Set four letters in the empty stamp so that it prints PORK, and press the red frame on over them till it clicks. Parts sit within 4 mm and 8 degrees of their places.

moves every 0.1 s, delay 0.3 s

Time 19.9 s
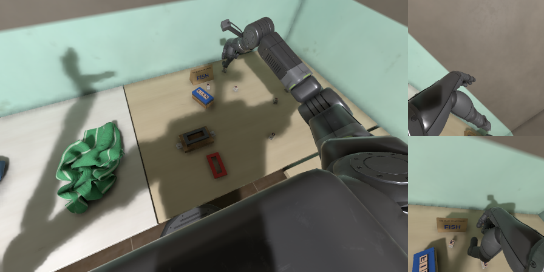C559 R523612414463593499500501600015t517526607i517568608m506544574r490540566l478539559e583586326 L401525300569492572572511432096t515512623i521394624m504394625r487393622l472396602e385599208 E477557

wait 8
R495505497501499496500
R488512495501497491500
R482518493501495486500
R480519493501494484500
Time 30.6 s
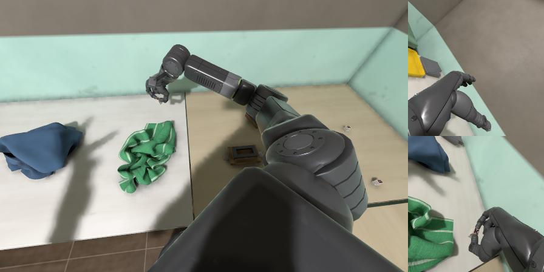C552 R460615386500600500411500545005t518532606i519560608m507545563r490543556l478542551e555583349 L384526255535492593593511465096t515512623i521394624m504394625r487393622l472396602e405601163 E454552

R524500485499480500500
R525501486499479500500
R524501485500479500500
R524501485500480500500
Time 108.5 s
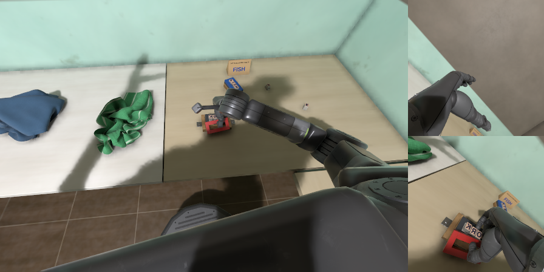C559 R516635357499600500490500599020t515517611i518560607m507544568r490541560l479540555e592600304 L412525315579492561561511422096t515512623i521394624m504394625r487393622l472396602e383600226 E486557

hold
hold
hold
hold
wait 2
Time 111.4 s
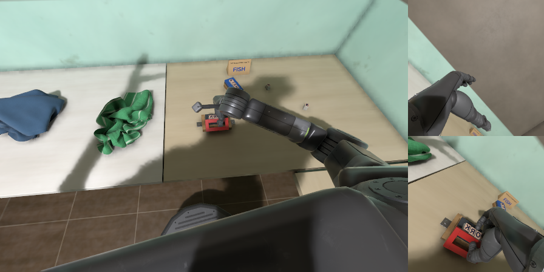C559 R516634357500600500490500599018t516519609i518560608m507544567r490541560l479540555e592600304 L412525315579492561561511422096t515512623i521394624m504394625r487393622l472396602e383600226 E486557

Ri501490495m500500498r500501498l500501498
Rm500500498r500501498
Rt500502500i502491495m500500498
Rt499502500
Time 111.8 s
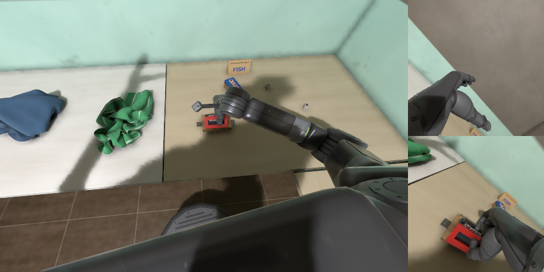C559 R516633358499600501490499599013t517523606i518558608m507545565r490542558l478541553e592600304 L412525315579492561561511422096t515512623i521394624m504394625r487393622l472396602e383600226 E486557

Ri502491494r500500499
Ri502490494
Rt499502500l500500499
Ri501490493
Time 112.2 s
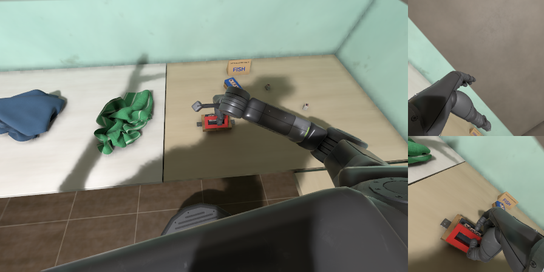C559 R516633358499600500490499599013t517523606i519557608m507545563r490543557l478542552e592600304 L412525315579492561561511422096t515512623i521394624m504394625r487393622l472396602e383600226 E486557

Ri500491494
hold
hold
Ri502491495
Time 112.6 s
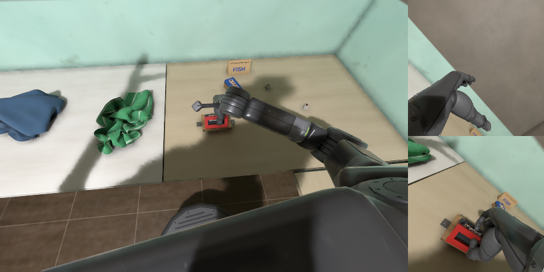C559 R516633358499600500490499599013t517523607i519557607m507545563r490543556l478542551e592600304 L412525315579492561561511422096t515512623i521394624m504394625r487393622l472396602e383600226 E486557

hold
hold
hold
hold
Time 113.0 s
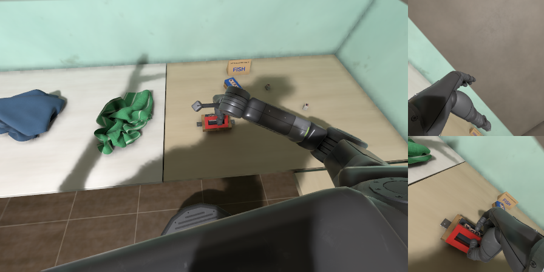C559 R516633358499600500490500599013t517523607i519556607m507545563r490543556l478542551e592600304 L412525315579492561561511422096t515512623i521394624m504394625r487393622l472396602e383600226 E486557

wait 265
Rt500502500i501494497
Rt500501500i500499499
Rt500499500i500501500
Rt500498500i500501500
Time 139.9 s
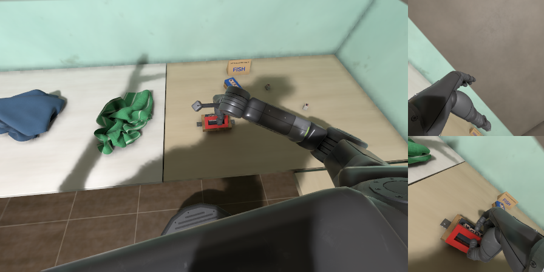C559 R516633358499600500490500600013t517523607i519556607m507545563r490543556l478542551e592599305 L412525315579492561561511422096t515512623i521394624m504394625r487393622l472396602e383600226 E486557

Rt500497500i500502500
R501502500t500497500i500502500
Rt498493501i499510500m500499503r500499502l500499501
Rt497487508i497522500m500499506r500497503l501498505
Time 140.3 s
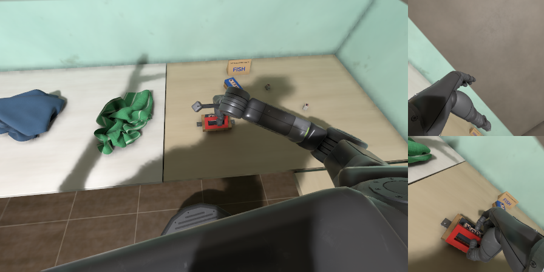C559 R516634357500600500490500599016t517521607i519558607m507545563r490543556l478542551e592600304 L412525315579492561561511422096t515512623i521394624m504394625r487393622l472396602e383600226 E486557

Rt498487514i495531508m500499507r500498506l501499504
Rt502490514i497517508m499500506r500499504l501498504
Rt501498507i499506507m499500505l501499504
Rt498502500i500497503r500500502l501500504
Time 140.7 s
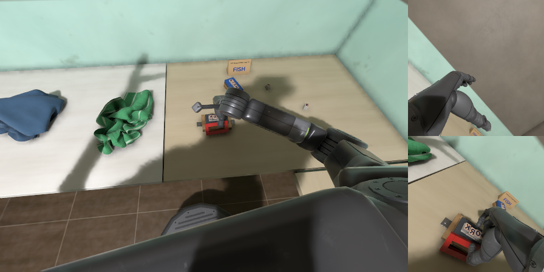C559 R516634357500600500490500599038t515508615i516580609m507543569r490540559l478540554e592600304 L412525315579492561561511422096t515512623i521394624m504394625r487393622l472396602e383600226 E486557

Rt497504495m500500502r500500502
Rt500503494r500500502l500500502
Rt501502495r500500502
Rr500500502
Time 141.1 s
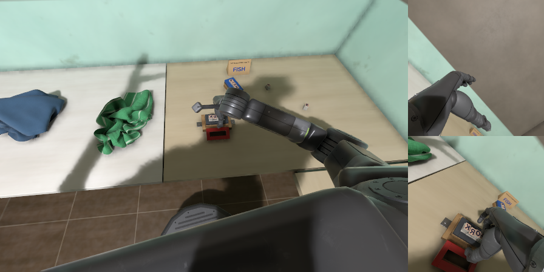C559 R516634357500600500490500599042t514507620i515585616m506543574r490540563l479539559e592600304 L412525315579492561561511422096t515512623i521394624m504394625r487393622l472396602e383600226 E486557

Rr500500502
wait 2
R497499504
R494499507
R492499509
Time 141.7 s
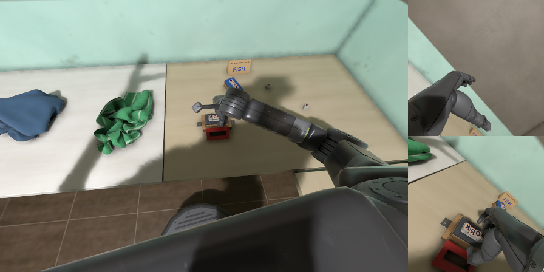C559 R516634357500600500490500599039t515510615i515584616m506543574r490540566l479539560e592600304 L412525315579492561561511422096t515512623i521394624m504394625r487393622l472396602e383600226 E486557

R493499509
R496499508
R499500507
R500500506
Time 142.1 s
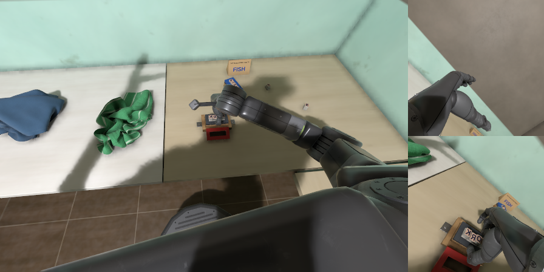C559 R513634360500600500490500599039t515510615i515584616m506543574r490540566l479539560e588600306 L412525315579492561561511422096t515512623i521394624m504394625r487393622l472396602e383600226 E486557

R500500504
hold
hold
R501498497
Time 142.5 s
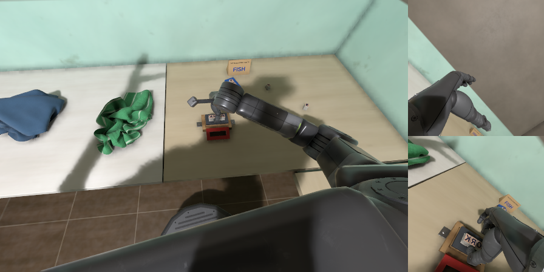C559 R513634363500600500490500599040t515509615i515584616m506543574r490540566l479539560e587600307 L412525315579492561561511422096t515512623i521394624m504394625r487393622l472396602e383600226 E486557

R501498495
R501497493
R501498493
hold
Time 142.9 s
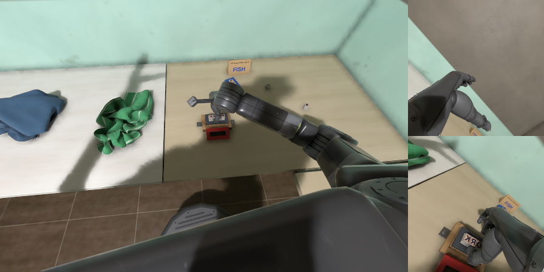C559 R513634362499600500490500599040t515509615i515584616m506543574r490540566l479539560e587600306 L412525315579492561561511422096t515512623i521394624m504394625r487393622l472396602e383600226 E486557

R501499499
R501499500
hold
hold
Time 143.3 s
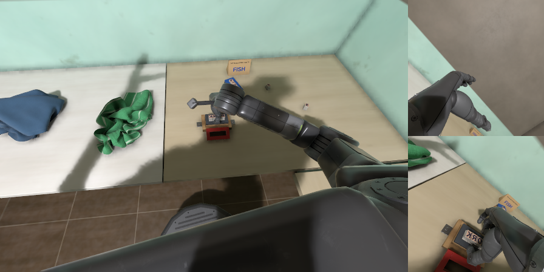C559 R513633360500600500490500599040t515509615i515584616m506543574r490540566l479539560e588600306 L412525315579492561561511422096t515512623i521394624m504394625r487393622l472396602e383600226 E486557

hold
hold
R501499500
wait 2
R504493491
R506487481
R508489468e513498493
R508495459e514501489
R508502456e514504486
R507507459
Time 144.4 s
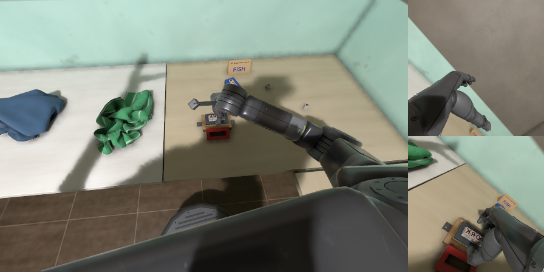C559 R514630355499600501490499599040t515509615i515584616m506543574r490540566l479539560e591600304 L412525315579492561561511422096t515512623i521394624m504394625r487393622l472396602e383600226 E486557

R505515469
R503520480
R502521488
R502518492
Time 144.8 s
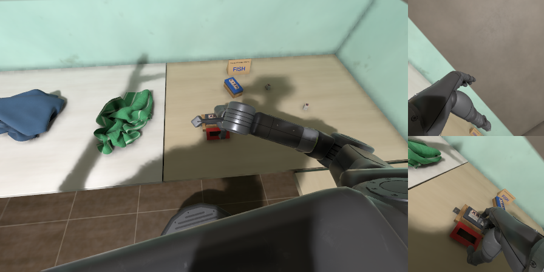C559 R517631338499600501490499599040t515509615i515584616m506543574r490540566l479539560e596602298 L412525315579492561561511422096t515512623i521394624m504394625r487393622l472396602e382599226 E486557

R501514494
R501511495
R501507495
R501505494
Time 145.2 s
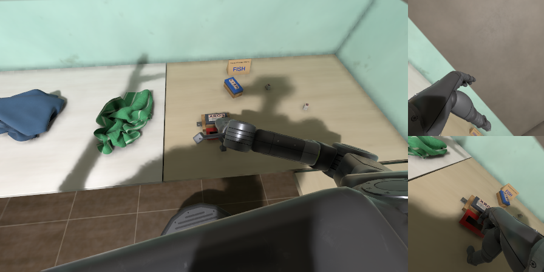C559 R518639333500600500490500599040t515509615i515584616m506543574r490540566l479539560e598604294 L412525315579492561561511422096t515512623i521394624m504394625r487393622l472396602e382599226 E486557

R501504489
R502503485
R502500484
R502500484
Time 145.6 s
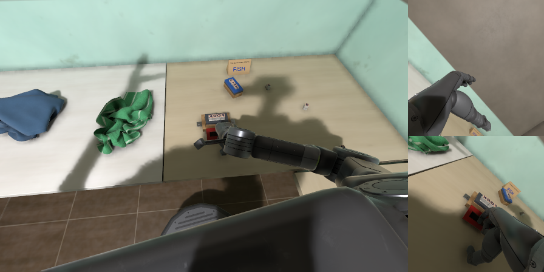C559 R518642330500600501490499599040t515509615i515585616m506543574r490540566l479539560e598605292 L412525315579492561561511422096t515512623i521394624m504394625r487393622l472396602e382599226 E486557

R502500484
R502499486e502500497
R501494493e500498502
R500489503
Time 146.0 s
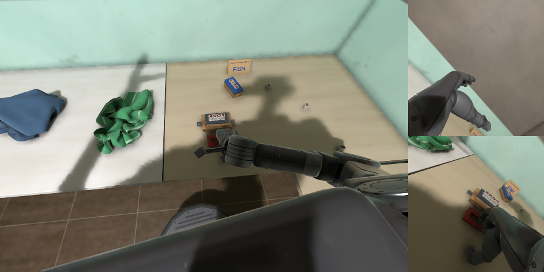C559 R518643324500600500490499599040t515509615i515585616m506543574r490540566l479539560e600606289 L412525315579492561561511422096t515512623i521394624m504394625r487393622l472396602e382599226 E486557

R500487512
R500488518
R500490519
R500493516
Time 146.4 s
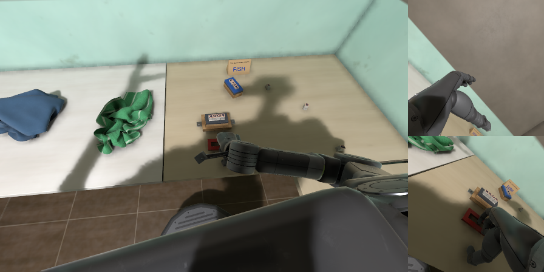C559 R519640322500600500490500599040t515509615i515584616m506543574r490540566l479539560e599605290 L412525315579492561561511422096t515512623i521394624m504394625r487393622l472396602e382599226 E486557

R500495511
R500497506500501500500
hold
R500499501
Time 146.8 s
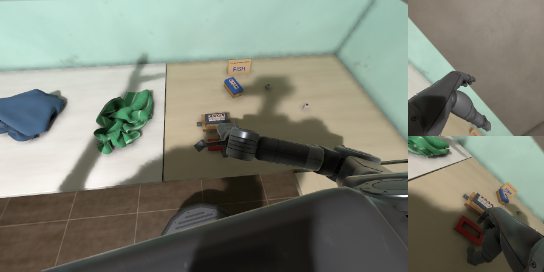C559 R519636328500600500490500599040t515509615i515584616m506543574r490540566l479539560e599604293 L412525315579492561561511422096t515512623i521394624m504394625r487393622l472396602e382599226 E486557

hold
hold
hold
hold
hold
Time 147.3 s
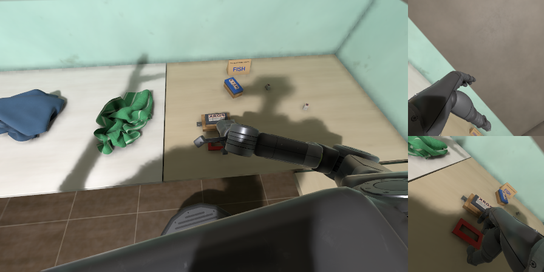C559 R518636330500600500491500600040t515509615i515584616m506543574r490540566l479539560e598604294 L412525315579492561561511422096t515512623i521394624m504394625r487393622l472396602e382599226 E486557

R501506503500502499500
R501512505499504499500t500501500i500499500
R500515504t500504500i500496500m500500499r500500499l500500499
R500515503t500502497i500498497m500500501r499500500l501500500
R501514501t500502500i500498500m501500500r500500499
R501512500t501505499i501495499m500500498r500500498l500501498
R501507500t500499499i500501499m500501500r500500501l500501500
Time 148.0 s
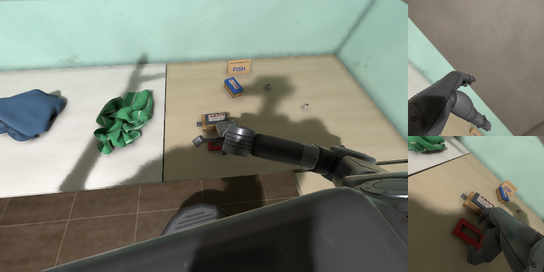C559 R518641331501600499494501600036t515511615i515582616m506543574r490540566l478539559e597605293 L412525315579492561561511422096t515512623i521394624m504394625r487393622l472396602e382599226 E486557

R500504500500500500500i500502498m500500501r500500501l500500501
Rt500499500i500501500m500500501
Rt501504499i501496499m500500498r500500498l500500499
Rt501508499i501491499m500500497r500500497l501500497
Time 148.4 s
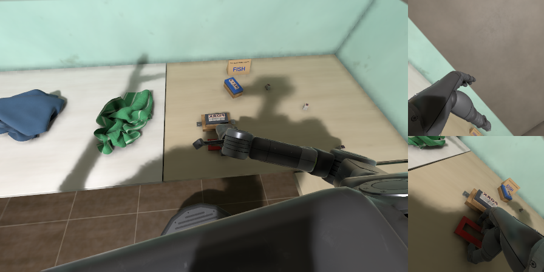C559 R518644331500600500494500600034t515514613i515580614m506544573r490540565l479540559e597606292 L412525315579492561561511422096t515512623i521394624m504394625r487393622l472396602e382599226 E486557

R501501500t501509499i501491498m500500497r500500497
R501492500t501506498m500500497r500500497l501500497
R501483500m500500497r500500497
R500478500t500505499i501495498m500500497r500500497l500500498e498494509
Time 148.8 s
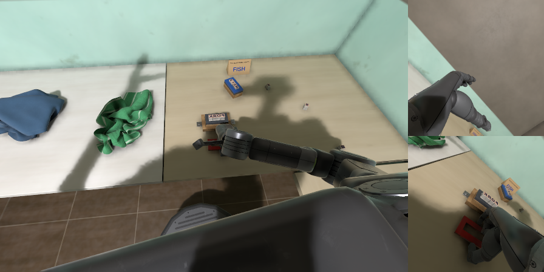C559 R518644331500600500494500600028t515517612i516576613m506544572r490540564l479539558e597606291 L412525315579492561561511422096t515512623i521394624m504394625r487393622l472396602e382599226 E486557

R500480500m500500497r500500497l500500498
R501488500t500505499m500500497l500501498
R501495501m500500497r500501497l500501498
Rm500500497l500501498
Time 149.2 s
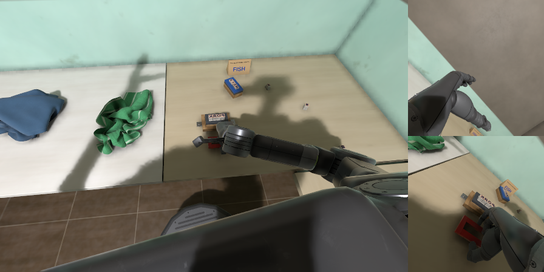C559 R518638331500600500494500600028t516517611i516576612m506544568r490540560l479539555e597604294 L412525315579492561561511422096t515512623i521394624m504394625r487393622l472396602e382599226 E486557

hold
hold
R499489506i500495498m500501499r499501499l500501499
R499480512
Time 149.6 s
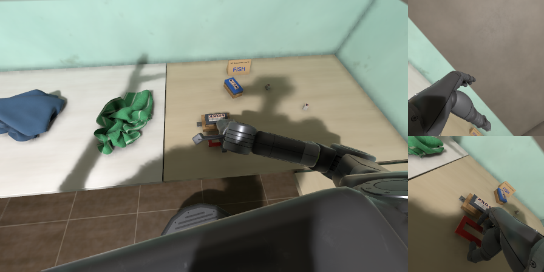C559 R519636331501600500494500600028t515517611i516576612m506544564r490541557l478541552e597604295 L412525315579492561561511422096t515512623i521394624m504394625r487393622l472396602e383600226 E486557

R498480519
R498488523500499500500t500505498r500502499
R498493529
R498496532499498500500
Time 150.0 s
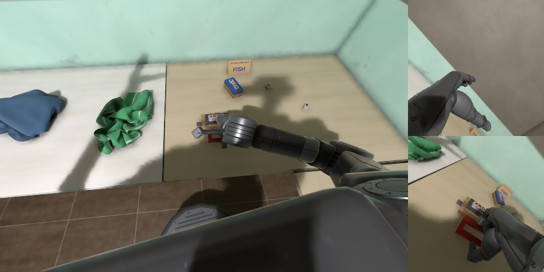C559 R518631335501600500494500600028t515517611i516576611m506545563r490541556l478542551e595603298 L412525315579492561561511422096t515512623i521394624m504394625r487393622l472396602e383600226 E486557

R498498530
R499498526500499501500e497493510
R498498524
R499499524500499501500
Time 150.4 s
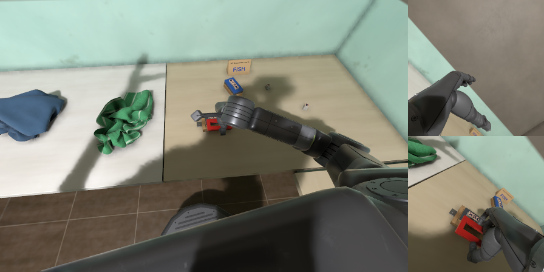C559 R517629347501600499492501600028t515517610i516576611m506545563r490543556l478542551e593601302 L412525315579492561561511422096t515512623i521394624m504394625r487393622l472396602e383600226 E486557

R499502518500499500500
R500506510
R500506504
hold
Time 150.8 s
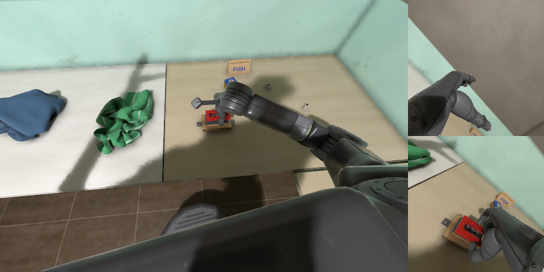C559 R516629356500600498491502600028t515517610i516576611m506545563r490543556l478542551e591599305 L412525315579492561561511422096t515512623i521394624m504394625r487393622l472396602e382599226 E486557

R501501500
hold
hold
hold
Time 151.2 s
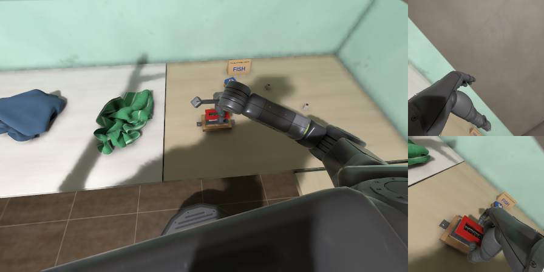C559 R516630357500600499491501600028t515517610i516576611m506545563r490543556l478542551e591599305 L412525315579492561561511422096t515512623i521394624m504394625r487393622l472396602e382599226 E486557

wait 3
R500502500
R500504499501500499500
R500506499
R500505500
R500504500
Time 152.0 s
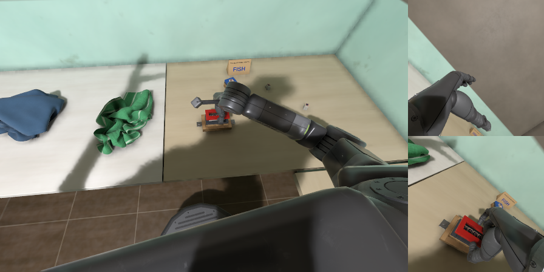C559 R516631357500600499491501600028t515517610i516576611m506545563r490543556l478542551e591599305 L412525315579492561561511422096t515512623i521394624m504394625r487393622l472396602e382599226 E486557

R500501500
hold
hold
R501502500t501507499i501493498
